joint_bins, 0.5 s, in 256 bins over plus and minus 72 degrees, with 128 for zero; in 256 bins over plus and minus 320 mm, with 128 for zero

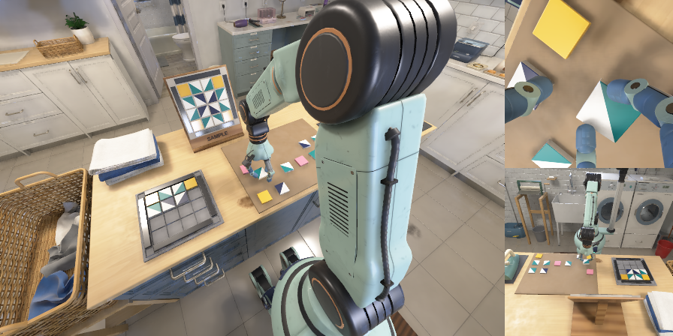R joints 5 15 111 -2 60 -7, 359 -44 68, -26 -2 -97, 97 4 -26, 48, tips 0 -41 147, 25 11 149, -24 11 149. Torso joints 222. Base. Camera 40 174 601, 53 -29 -79, -48 -88 0

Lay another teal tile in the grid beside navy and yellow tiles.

99 136 113 132 134 158 59 128 128 128 128 128 128 128 128 128 128 128 128 128
